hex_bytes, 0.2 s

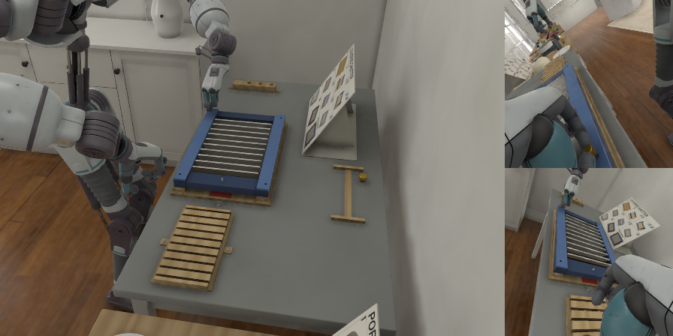R -271 745 934, 0 100 0, 61 0 79, 29, tips 24 24 134, 24 93 136, 9 55 93. L -149 867 1569, 1 100 -4, 18 4 98, 1, tips 24 -42 133, 27 -71 136, 9 -56 78. Base. Camera 1736, 0 59 81, 100 0 0

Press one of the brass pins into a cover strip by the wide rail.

800800800800800800C07800800800800800800800800800801800836800800800FFF800800800800800800800800800800800800
